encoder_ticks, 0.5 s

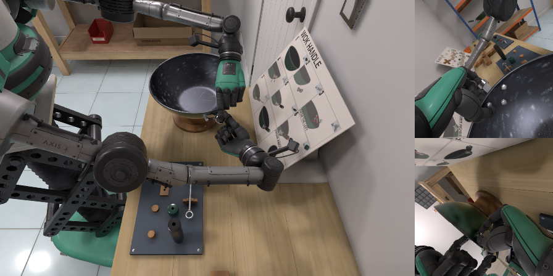R joints 52 19 -21 28 103 -105 63, 528 -147 133, -25 87 43, 1 45 -90, 0, tips 14 36 125, 17 56 125, 7 44 70, -10 40 63, -21 40 56. L joints 80 -6 -81 31 128 -74 -85, 518 -148 154, -10 -26 -96, 34 90 -28, 31, tips 17 -15 124, 16 -78 125, 6 -45 63, -10 -43 56, -22 -42 51. Torso joints 304. Base. Camera 341 -604 646, 17 60 -78, 96 -29 -1
2645,2268,1812,2364,3215,849,2770,0,14,36,125,17,56,125,7,44,70,-10,40,63,-21,40,56,2964,1979,1131,2397,3499,1205,1078,31,17,-15,124,16,-78,125,6,-45,63,-10,-43,56,-22,-42,51,304,0,0,2048

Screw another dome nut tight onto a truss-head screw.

2648,2267,1811,2357,3214,848,2767,6,14,32,125,17,62,125,7,44,69,-10,40,63,-21,40,56,2963,1975,1131,2389,3500,1203,1073,17,15,-35,120,17,-65,124,6,-44,64,-10,-44,56,-21,-42,51,304,0,0,2048
